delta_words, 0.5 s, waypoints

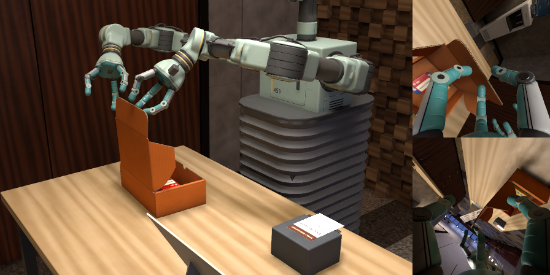R -306 377 1434, 3 66 -75, 92 28 28, 106, tips 0 -61 146, 53 30 147, -53 30 147. L -183 353 1251, -69 62 -37, -50 -79 -36, 41, tips 0 29 147, 24 -14 147, -25 -14 147. Base. Camera 657, 0 34 94, 100 1 0

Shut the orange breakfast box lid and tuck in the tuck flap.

R right 0 open 1t500499501i500500500m500500500 L left 9 down 23 near 5 tipaway 0 open 1t500500500i500500500m499500500 B500500500
